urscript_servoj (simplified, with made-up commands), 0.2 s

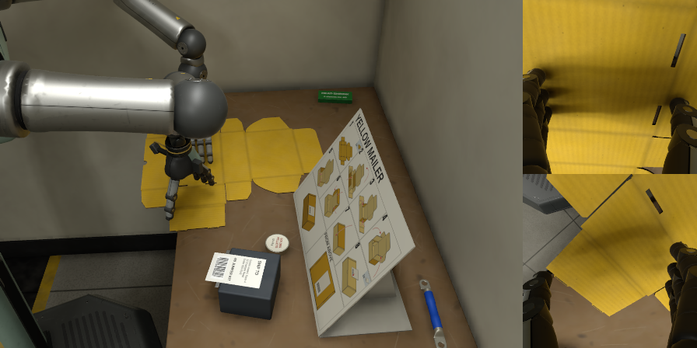R joints 83 23 -113 107 -65 -15 137, 424 -84 49, 2 2 -100, 82 57 3, 126, tips 0 -75 145, 23 71 148, 0 71 148, -23 72 148. L joints 79 24 -110 81 -64 -6 39, 538 141 17, 0 -1 -100, 32 95 -1, 126, tips 0 77 144, 23 -74 147, 0 -74 147, -23 -74 147. Torso joints 812. Base. Camera 209 -1027 942, 31 69 -66, 91 -42 -2
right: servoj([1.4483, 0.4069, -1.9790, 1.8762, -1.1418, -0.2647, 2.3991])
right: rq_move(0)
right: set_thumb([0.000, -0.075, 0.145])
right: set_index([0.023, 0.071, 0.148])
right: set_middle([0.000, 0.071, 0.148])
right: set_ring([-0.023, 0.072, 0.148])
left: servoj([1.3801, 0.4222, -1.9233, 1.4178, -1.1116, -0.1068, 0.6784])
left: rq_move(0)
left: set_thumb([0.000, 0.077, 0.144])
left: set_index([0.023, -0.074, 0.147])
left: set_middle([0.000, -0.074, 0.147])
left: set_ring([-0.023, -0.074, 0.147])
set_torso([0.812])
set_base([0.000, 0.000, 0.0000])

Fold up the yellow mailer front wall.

right: servoj([1.4486, 0.4697, -1.9749, 2.0439, -1.0902, -0.4236, 2.4347])
right: set_index([0.023, 0.074, 0.146])
right: set_middle([0.000, 0.073, 0.147])
right: set_ring([-0.023, 0.074, 0.147])
left: servoj([1.3683, 0.4160, -1.9341, 1.4097, -1.1106, -0.1099, 0.6728])
left: rq_move(15)
left: set_thumb([0.000, 0.071, 0.147])
left: set_index([0.023, -0.071, 0.147])
left: set_middle([0.000, -0.072, 0.148])
left: set_ring([-0.023, -0.072, 0.148])
set_base([0.000, 0.000, 0.0001])
